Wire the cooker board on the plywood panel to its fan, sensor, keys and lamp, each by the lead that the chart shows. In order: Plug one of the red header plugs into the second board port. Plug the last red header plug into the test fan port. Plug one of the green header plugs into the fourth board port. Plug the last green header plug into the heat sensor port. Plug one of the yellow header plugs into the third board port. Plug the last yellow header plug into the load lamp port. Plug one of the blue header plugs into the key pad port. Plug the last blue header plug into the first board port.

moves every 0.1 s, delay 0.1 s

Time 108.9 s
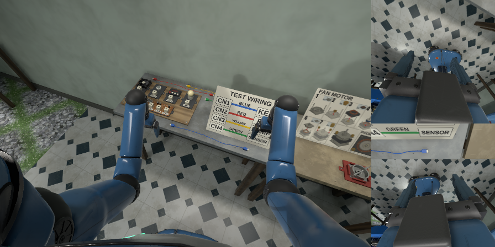C555 R589685359500600500598500480094e568641284 L452685368500600500598500480094e449650291 E511554

hold
R499499498501500500500
R497498494502500499500
R494497488504500498500
R491494481507500497500
R488490473509500496500
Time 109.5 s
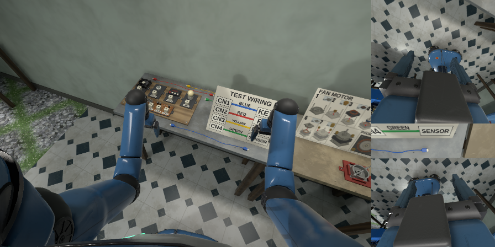C555 R588684357502600503598499480094e566644280 L452685367500600500598500480094e449650291 E511554

R486487468509500496500
R487485467509500496500
R488484468509500497500
R490485471507500498500
R492487476505500498500
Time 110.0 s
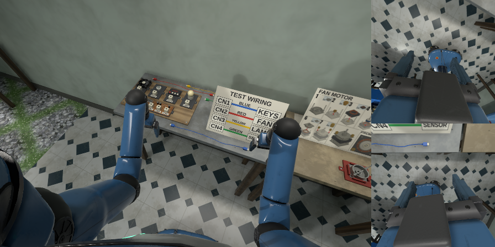C555 R581676339509597522598496480094e559654259 L452685368500600500598500480094e449650292 E511554

R494491483504500498500
R496494490
R499497495501500500500
R500499498
hold
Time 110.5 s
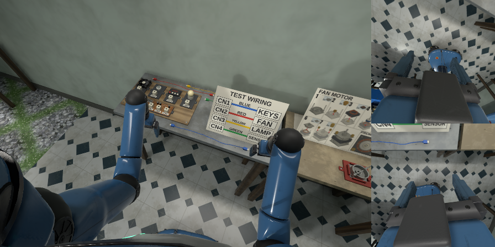C555 R578672332511596528598495479094e557656249 L452685368500600500598500480094e449650292 E511554

hold
hold
B502501500
B504503501
B507505502
B509507503
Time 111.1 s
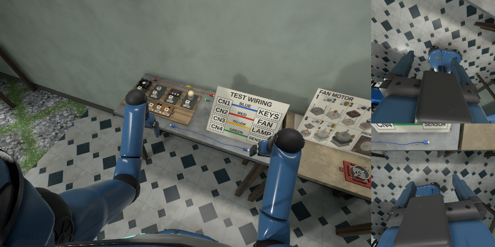C555 R578672332511596528598495479094e557656249 L452685368500600500598500480094e449650292 E511554

B512508504
B515510505
B517512505
B519514506
B522515507
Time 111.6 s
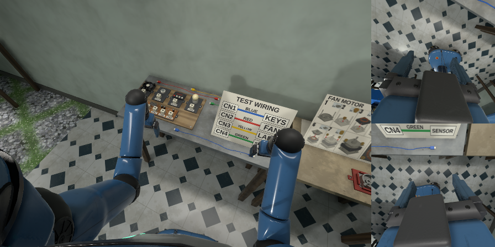C555 R578672332511596527598495479094e557656248 L452685368500600500598500480094e449650291 E511554

B524516508
B526518508
B528520508
B530521509
B531522510
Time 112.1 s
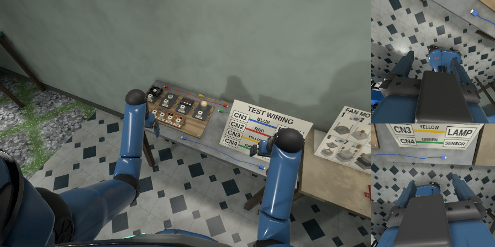C555 R578672332511596527598495479094e557656247 L452685368500600500598500480094e450650290 E511554

B532523510
B534524511
B535524511
B536525511
B537526511
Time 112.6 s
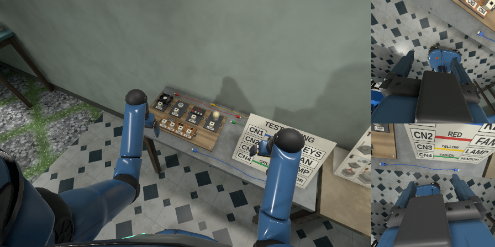C555 R578672332511596527598495479094e558656247 L452685368500600500598500480094e450650290 E511554

B538527512
B538527512
B538527512
B538527512
L500499499 B538526512
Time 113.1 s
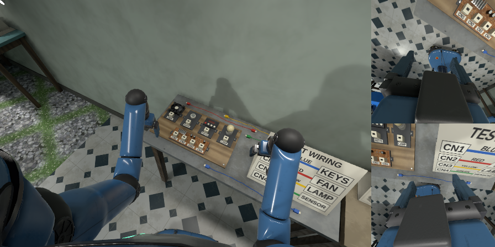C555 R578672332511596527598495479094e558656246 L452685368500600500598500480094e450650289 E511554

B537526512
B537526511
B536526511
B535524511
B534524511
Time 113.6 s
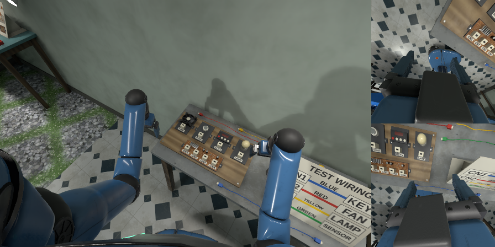C555 R578672332511596527598495479094e558656246 L452685367500600500598500480094e450650289 E511554

B533523510
B531522510
B530521509
B528520509
B526518508
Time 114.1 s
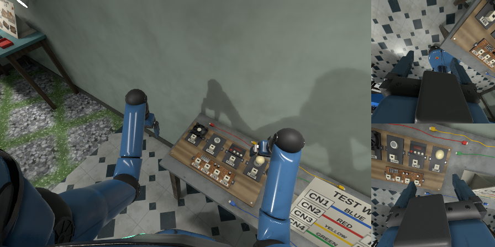C555 R578672332511596527598495479094e558656247 L452685367500600500598500480094e450650290 E511554

B524516508
B522515507
B519514506
B517512505
B515510505
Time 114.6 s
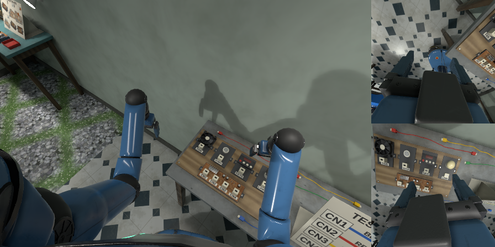C555 R578672332511596527598495479094e557656247 L452685367500600500598500480094e450650290 E511554

B513508504
B510507503
B507505502
B504503501
hold
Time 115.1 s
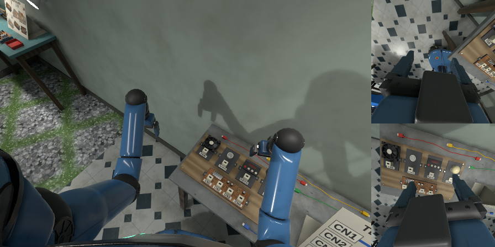C555 R578672332511596527598495479094e557656248 L452685367500600500598500480094e449650291 E511554

hold
hold
hold
hold
hold
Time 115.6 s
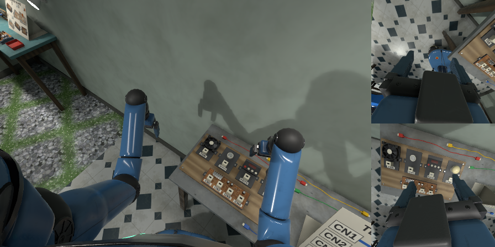C555 R578672332511596527598495479094e557656249 L452685368500600500598500480094e449650292 E511554

R500501500 L500502500
R500506500e500507500 L500506500e500507500
R500513499e500514500 L500513499e500514500
R500519499e500519500 L500519499e500519500
R500524500e500521498 L500524500e500521499
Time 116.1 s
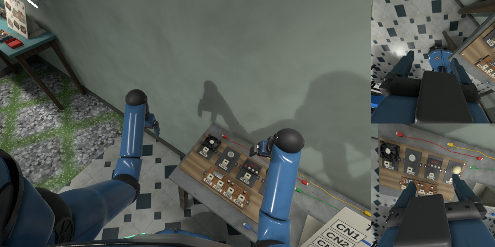C555 R578672332511596527598495479094e557656249 L452685368500600500598500480094e449650291 E511554

R500526501e499521498 L500526501e500522499
R500523500e500521499 L500522500e500521500
R500519500e500520500 L500519500e500520500
R500518499e500520500 L500519499e500520500
R500519499e500520500 L500519499e500520500
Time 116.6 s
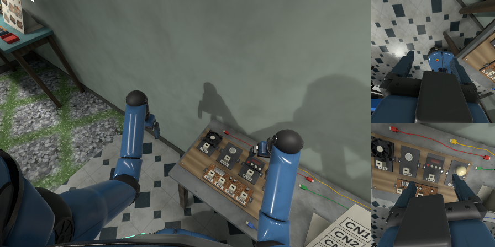C555 R578674332511596527598495479094e557656248 L452686368500600500598500480094e449649291 E511554

R500520500e500520500 L500520500e500520500
R500520500e500520500 L500520500e500520500
R500519500e500520501 L500519500e500520500
R500519500e500520500 L500519500e500520500
R500517500e500520501 L500517500e500520501
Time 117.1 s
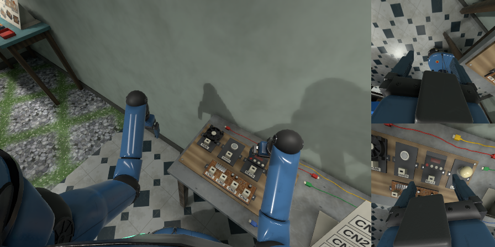C555 R578674332511596527598495479094e557656248 L452686367500600500598500480094e449649291 E511554

R500512500e501519503 L500512500e500519502
R500505500 L500505500
R500501500
hold
hold
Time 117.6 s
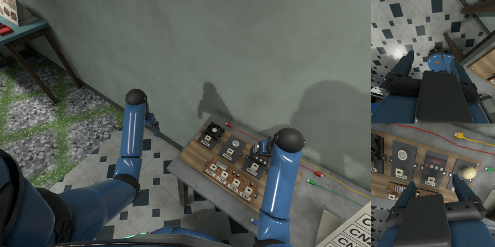C555 R578672332511596527598495479094e557656249 L452685368500600500598500480094e449650291 E511554

hold
E499500
E486501
E459503
E426505
E394507
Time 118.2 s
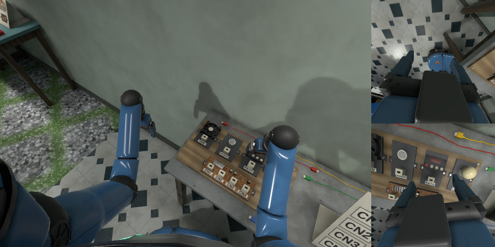C555 R572672337509596528599495485094e556656252 L444685365500600500599500486094e446650288 E508554

E371508
E361509
E364508
E380507
E407506
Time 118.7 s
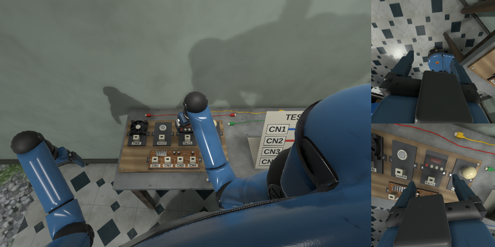C557 R501671361492596528591495542094e534656281 L379684313500600500590500543094e422649250 E474556

E443504
hold
hold
hold
hold
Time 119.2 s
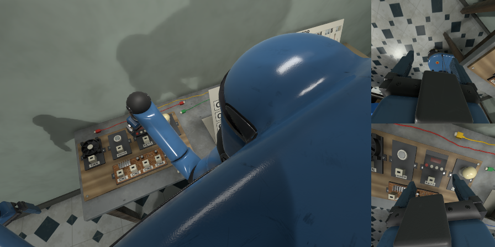C559 R450671352482596523567495574094e512655292 L357683260500600500566500575094e421649220 E451558

hold
hold
R503500504501498499460
R506500509502496497460
R510500517503494494460
R514501523505491491500
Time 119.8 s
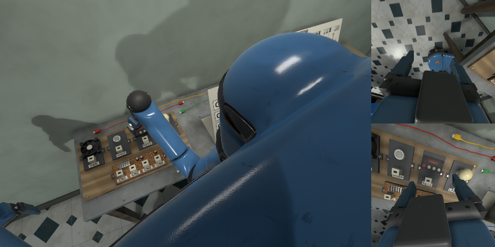C559 R452671355484596524563491577090e511655292 L356683260500600500566500575094e421649219 E451558

R516501526506489488460
R515500527506488487460
R515500526506489486471
R515500524506489486500
R515500523505490485500
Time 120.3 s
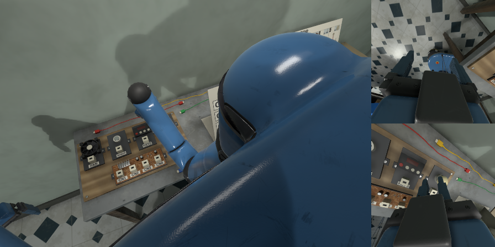C559 R460671369500595532541470586025e508654298 L356683260500600500566500575094e421649219 E451558

R514500523504490485500
R513500522503490485500
R513500521502491484500
R512500520501492483500
R512501519500492483500
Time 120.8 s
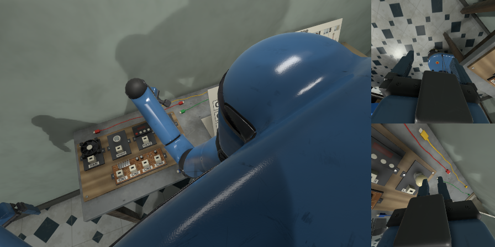C559 R468672381521590539514458590025e504652303 L356683260500600500566500575094e421649219 E451558

R512502518499491484500
R512502518499491484500
R512504518498492483500
R511505517497492484500
R511507516497492484500
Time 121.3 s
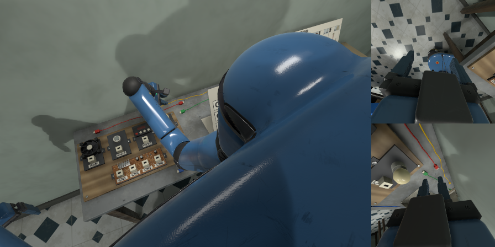C559 R474674392542581541486461591025e500649308 L356683260500600500566500575094e421649219 E451558

R511509514496492484500
R510512513495492484500
R510513512495492484500
R509515511495491485500
R508518509494491485500
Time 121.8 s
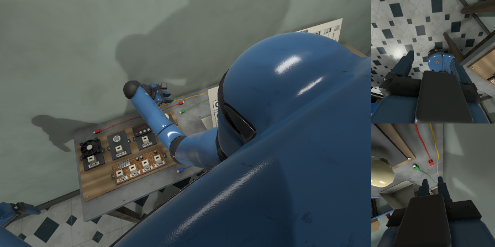C559 R480680399558569542462477590025e497646313 L356683260500600500566500575094e421649219 E451558

R507519507494492486500
R507518506495492487500
R506516504496493490500
R503512503497495493500
R502506502498497496500
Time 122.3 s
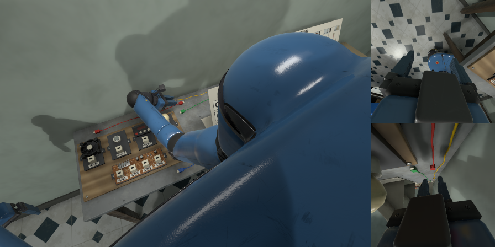C559 R484690403567559545446497584025e495645315 L356684260500600500566500575094e421649219 E451558

R501503501499499498500
hold
hold
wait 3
R504502503
R508506506500499500500
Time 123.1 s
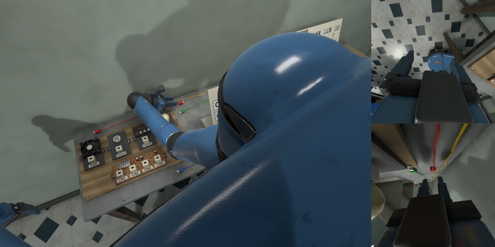C559 R484691403568557545445500583025e494644316 L356683260500600500566500575094e421649219 E451558

R513509509
R516511511
R515513511
R512514509500499500500
R508512505
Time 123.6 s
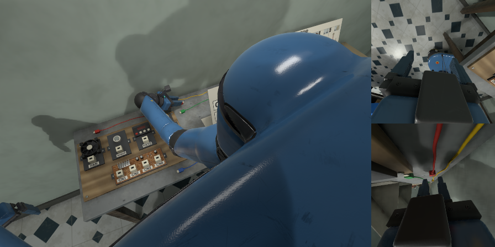C559 R490695407568557546444500583025e496644318 L356683260500600500566500575094e421649219 E451558

R504509502
R502506501
R500503501
R501503501500500500475
hold
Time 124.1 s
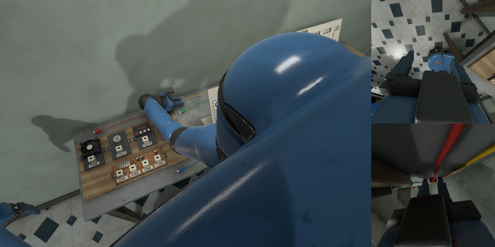C559 R493700410568557546444500583025e496643321 L356684260500600500566500575094e421649220 E451558

hold
R501503500
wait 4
R501501500
R500497498
R499489496501501502500
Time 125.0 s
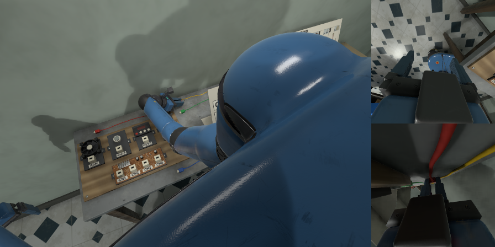C559 R493700410568557547443500582015e496643320 L356684260500600500566500575094e421649220 E451558

R497480494503503505500
R496472490505506509500
R495466489506508512500
R494466488506509513500
R494468488507509514500
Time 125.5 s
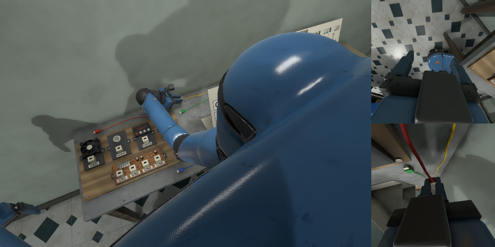C559 R491688406563563545451487586015e500647314 L356683260500600500566500575094e421649219 E451558

R493470488507508514500
R492473485506508514500
R491476482506508515500
R490480479506509515500
R489485477505509515500
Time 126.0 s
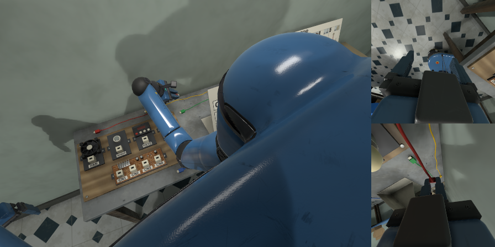C559 R486673398551573545471465589015e503649309 L356683260500600500566500575094e421649219 E451558

R487489475505508515500
R487493474505508515500
R487496474505508515500
R486498473505508515500
R486500473504508515500
